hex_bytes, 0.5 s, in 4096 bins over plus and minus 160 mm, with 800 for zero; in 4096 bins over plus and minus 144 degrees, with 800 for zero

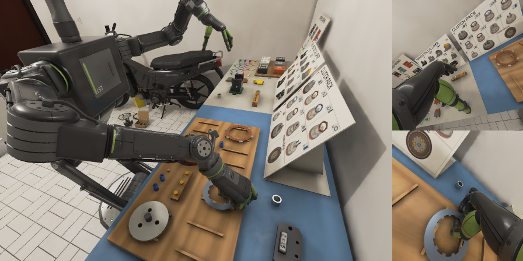R 86 490 297, 1 100 -1, 94 -1 -33, 16, tips 17 25 106, 17 69 108, 7 44 74, -10 40 66, -21 39 60. L 79 188 864, 0 100 0, -97 0 24, 96, tips 15 12 123, 21 -106 124, 4 -106 125, -13 -107 122, -28 -104 102. Base. Camera 505, -4 60 80, 100 7 0

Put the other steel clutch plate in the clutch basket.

800800800800800800EAE80D83F80080E7A1801800800800800800800800800800800800800800800800000800800800800800800800800800800800800800800800800800800
